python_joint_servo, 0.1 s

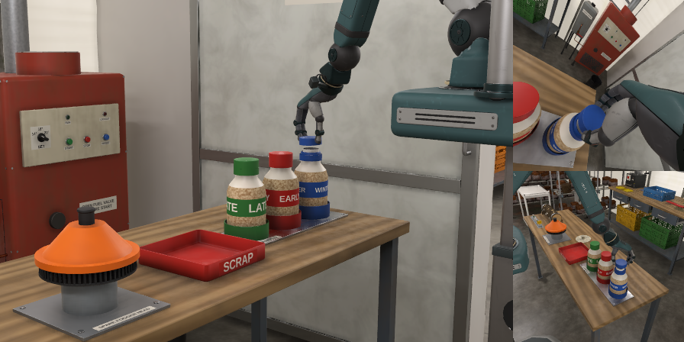R joints 16 33 123 -12 0, 552 -130 211, -1 0 -100, 96 -29 -1, 51, tips 15 13 124, 21 80 125, 4 79 125. Torso joints 801. Camera -489 1267 430, 65 -74 -17, -75 -66 0
arm.servo_j([0.288, 0.576, 2.143, -0.217, 0.003])
arm.gripper.move(0.051)
arm.move_thumb(0.015, 0.013, 0.124)
arm.move_index(0.021, 0.080, 0.125)
arm.move_middle(0.004, 0.079, 0.125)
torso.move(0.801)

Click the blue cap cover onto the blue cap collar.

arm.servo_j([0.291, 0.581, 2.145, -0.229, 0.001])
arm.gripper.move(0.037)
arm.move_thumb(0.016, 0.030, 0.122)
arm.move_index(0.020, 0.069, 0.124)
arm.move_middle(0.004, 0.073, 0.124)
